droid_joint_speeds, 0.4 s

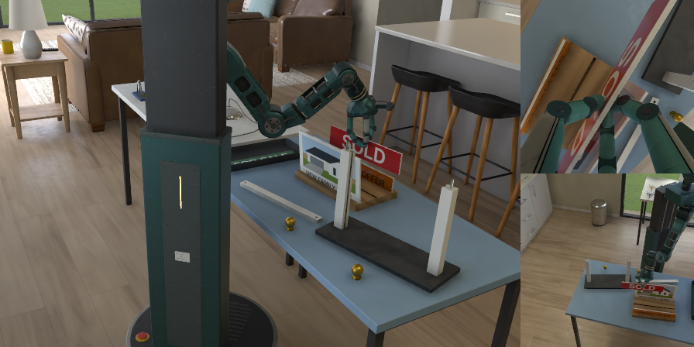R joints 72 29 104 13 -93 148, 234 -472 216, -12 -15 -98, -78 63 0, 0, tips 0 -13 153, 5 3 151, -6 3 150. Torso joints 659. Base. Camera -1541 -537 890, 89 20 -41, 24 -97 3

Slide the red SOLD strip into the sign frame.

[0.46, 0.35, -0.03, 0.35, -0.42, -0.20, 0.73, 0.000, 0.000, 0.000, 0.002, 0.000, 0.004, 0.000, 0.000, 0.000, 0.000, 0.000, 0.000, 0.000]
